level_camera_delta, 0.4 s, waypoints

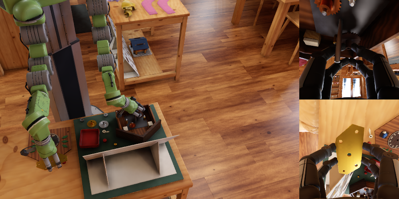R -383 1057 647, 0 100 0, -54 0 84, 51, tips 19 -33 146, 18 34 146, -18 34 146, -18 -34 146. L -19 1200 1075, 52 77 38, -59 0 81, 8, tips 19 10 146, 18 -14 146, -18 -5 145, -18 6 145. Base. Camera 1277, 2 72 69, 100 -3 0

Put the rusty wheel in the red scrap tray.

R500499500500500500485t500516496i500475493m500476493r500524493 L497425498500502501492t500489495i500515493m500512494r500488494 B500500500
